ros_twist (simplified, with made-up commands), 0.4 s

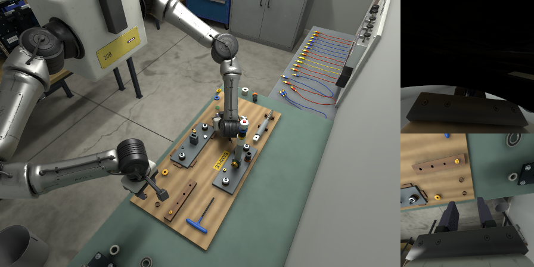R 423 -332 185, -1 0 -100, -1 -100 0, 40. L 423 180 36, -60 62 -50, -72 -70 0, 6. Base. Camera 754 -534 865, -33 54 -77, 86 51 -1

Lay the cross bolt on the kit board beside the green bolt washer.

right_twist: {linear: {x: 0.000, y: 0.000, z: 0.000}, angular: {x: 0.00, y: 0.00, z: 0.00}}
right_gripper: {position: 0.040}
left_twist: {linear: {x: -0.001, y: 0.001, z: 0.000}, angular: {x: 0.00, y: 0.00, z: 0.02}}
left_gripper: {position: 0.021}
cmd_vel: {linear: {x: 0.000, y: 0.000}, angular: {z: 0.000}}
